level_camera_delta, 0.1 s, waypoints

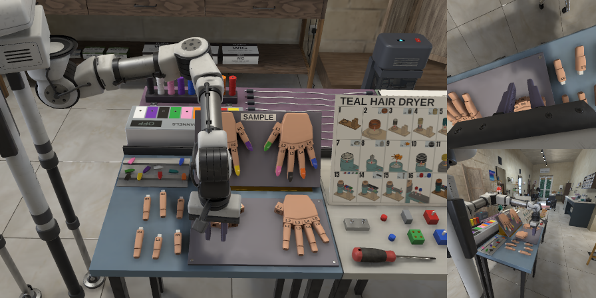R -6 740 576, 2 100 1, -99 2 10, 25. Base. Camera 1665, 1 64 77, 100 -2 0

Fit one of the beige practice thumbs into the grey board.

R417501493500498501500 B500500500
